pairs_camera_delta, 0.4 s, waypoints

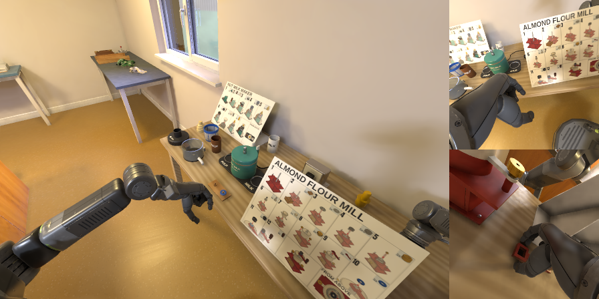R 526 390 591, 0 78 63, -80 38 -47, 48, tips 15 15 125, 24 79 125, 6 79 125, -10 40 66, -22 39 60. L -66 195 571, 33 87 36, -63 49 -61, 26, tips 15 -18 124, 15 -75 125, 6 -43 74, -10 -40 66, -21 -39 60. Base. Camera 694, 0 -78 -63

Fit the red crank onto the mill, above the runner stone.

R: position x=+0 y=+0 z=+0 grip=-14 thumb thumb_x=+0 thumb_y=+8 thumb_z=+0 index index_x=+0 index_y=-7 index_z=+0 middle middle_x=+0 middle_y=-7 middle_z=+0 ring ring_x=+0 ring_y=+1 ring_z=+0 little little_x=+0 little_y=+0 little_z=+0 | L: position x=+0 y=+0 z=+0 rotation rx=-0.1 ry=+0.0 rz=+0.0 grip=-1 thumb thumb_x=+0 thumb_y=+0 thumb_z=+0 middle middle_x=+0 middle_y=+0 middle_z=+0 ring ring_x=+0 ring_y=+0 ring_z=+0 little little_x=+0 little_y=+0 little_z=-1 | base forward=+0 left=+0 turn_left=+0.0
